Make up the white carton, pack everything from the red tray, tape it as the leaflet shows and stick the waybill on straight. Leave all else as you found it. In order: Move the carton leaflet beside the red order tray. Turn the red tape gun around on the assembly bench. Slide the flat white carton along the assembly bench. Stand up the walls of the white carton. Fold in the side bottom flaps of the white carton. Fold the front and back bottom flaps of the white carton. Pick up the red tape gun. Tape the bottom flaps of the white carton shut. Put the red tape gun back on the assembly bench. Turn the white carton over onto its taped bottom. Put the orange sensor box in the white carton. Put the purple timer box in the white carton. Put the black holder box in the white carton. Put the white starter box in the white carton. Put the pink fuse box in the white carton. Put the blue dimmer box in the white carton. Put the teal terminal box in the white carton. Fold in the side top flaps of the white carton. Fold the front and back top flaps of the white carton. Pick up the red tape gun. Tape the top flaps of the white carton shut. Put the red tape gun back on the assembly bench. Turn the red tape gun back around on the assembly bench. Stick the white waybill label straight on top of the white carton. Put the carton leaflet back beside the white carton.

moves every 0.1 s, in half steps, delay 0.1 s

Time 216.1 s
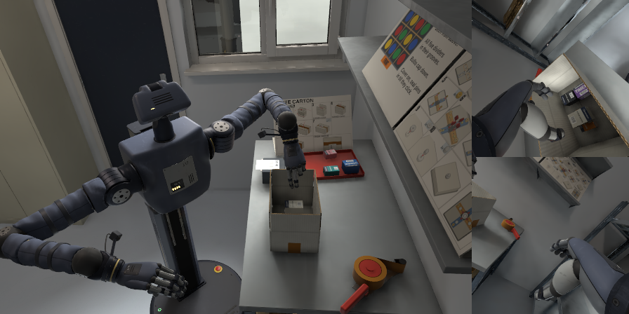C535 R439701384549587494586450489089t515495624i521599625m504599625r487599622l472599605e320682416 L541707510515599508493493600073t515497624i524410625m506409625r490459564l478461556e516671609

L552498593494436503500r500500502l501500502e409490547
L554500594494436501500l500500502
L554502594494436501500
L556508596494438501500
L559518604496444501500e439494516
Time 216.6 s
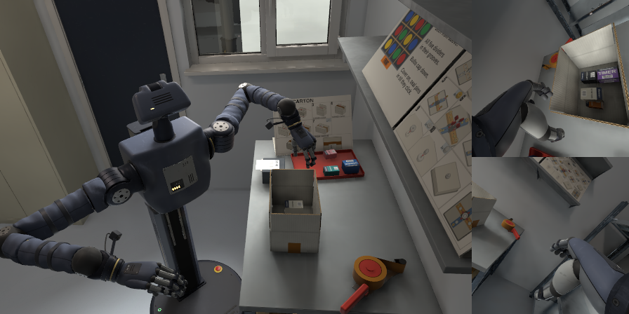C535 R438701384550587494586450489089t515495624i521599625m504599625r487599622l472599605e320682416 L555707535507599508439498580073t515497624i524410625m506409625r490460566l479461559e494668618

L562528611496448499500e448498511
L564538611496454499500e461504509
L564544611496462499500e477506503
L565546609498464500500e485508504
L563548609498464500500e496506501
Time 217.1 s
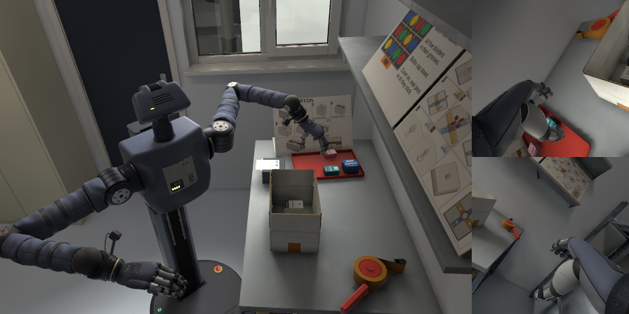C535 R438701384550587494586450489089t515495624i521599625m504599625r487599622l472599605e320682416 L572716564503600505412500547073t515497624i524410625m506409625r490460566l479461559e485669621

L563548609498464500500e506512501
L563546609498464500500
L563546609498464500500
L565548609496464499500
L565548607496464499500
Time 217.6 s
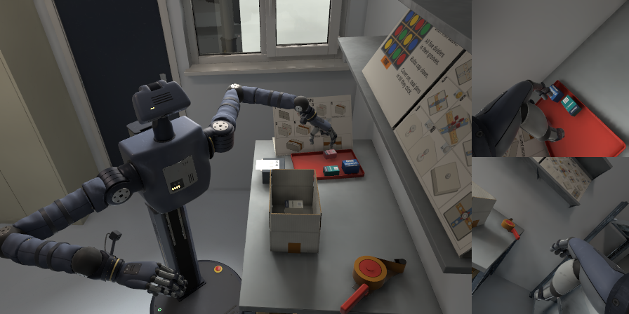C535 R438701384550587494586450489089t515495624i521599625m504599625r487599622l472599605e320682416 L590729596501600502401500511073t515497624i524410625m506409625r490460566l479461559e489672620

L563548605498464500500e546526490
L559554602498466500500e552530487
L555564592498470500500
L539582559500480500500
L519592525
